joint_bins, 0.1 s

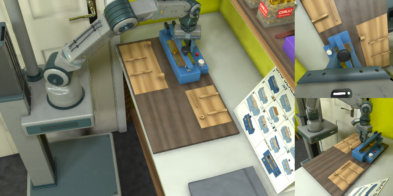R joints 18 39 43 86 -28 66 -49, 612 93 177, -1 -1 -100, -98 19 0, 40. Torso joints 468. Camera 217 -1179 1383, 11 64 -76, 98 -17 0

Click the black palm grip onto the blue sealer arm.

127 129 128 129 128 125 128 70 128
